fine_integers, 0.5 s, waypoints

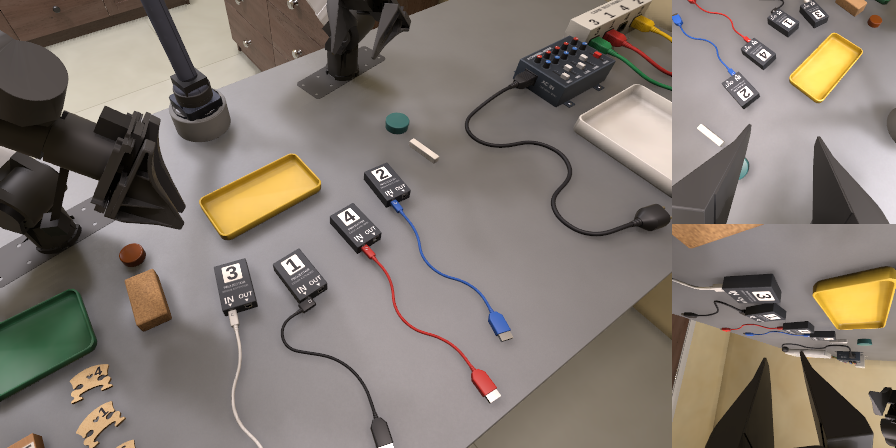R 246 -170 112, 53 60 -60, -83 49 -26, 32. L 199 190 161, 36 -59 -72, -90 -42 -11, 63. Camera 617 -242 535, -43 40 -81, 69 73 0
24632,-16967,11236,-12284,18615,2830,3163,19873,18982,16071,22010,-14797,9721,6300

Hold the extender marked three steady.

27520,-17408,11284,-9210,23101,6369,3163,22533,15368,15439,20016,-20823,9192,6300
